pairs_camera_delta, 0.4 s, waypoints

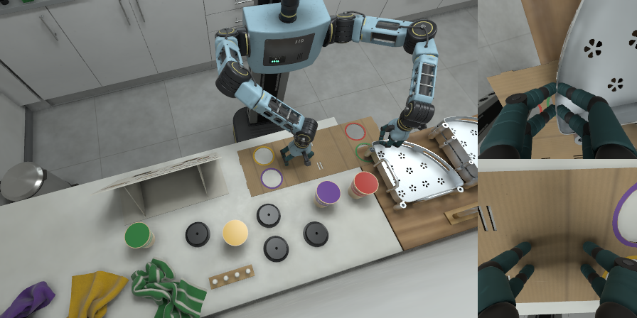R 236 -6 1175, 1 42 91, -97 23 -10, 70, tips 19 -44 130, 19 43 129, -19 43 129, -19 -43 129. L 595 -74 1136, 0 37 93, 4 93 -37, 0, tips 19 6 129, 19 -6 130, -19 -6 130, -19 6 130. Base. Camera 1087, -2 -41 -91

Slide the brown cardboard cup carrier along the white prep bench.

R: position x=-9 y=-60 z=+32 rotation rx=+0.2 ry=+0.0 rz=+2.8 grip=-1 thumb thumb_x=+0 thumb_y=+0 thumb_z=+0 index index_x=+0 index_y=+0 index_z=+0 middle middle_x=+0 middle_y=+0 middle_z=+0 ring ring_x=+0 ring_y=-1 ring_z=+1 | L: position x=+0 y=+0 z=+0 rotation rx=-0.2 ry=+0.3 rz=-0.2 thumb thumb_x=+0 thumb_y=-28 thumb_z=-21 index index_x=+0 index_y=+41 index_z=-38 middle middle_x=+0 middle_y=+42 middle_z=-39 ring ring_x=+0 ring_y=-40 ring_z=-38 | base forward=+0 left=+0 turn_left=+0.0
